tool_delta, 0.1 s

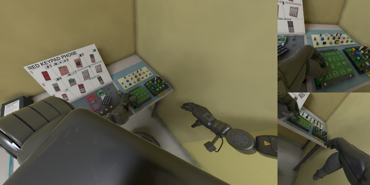R 278 519 167, -12 95 27, -37 -30 88, 96, tips 15 -12 123, 21 106 124, 4 106 125, -13 107 122, -28 104 102. L -33 582 320, 58 71 40, 57 0 -82, 8, tips 15 -30 125, 16 -62 126, 7 -45 63, -10 -43 56, -22 -42 51. Base. Head 26 57. Camera 1424, 0 85 53, 100 0 0

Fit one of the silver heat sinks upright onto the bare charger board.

R500500500500500500500 L505500495500500500508t500506500i499494500m500500502r500501502l500501501 B500500500
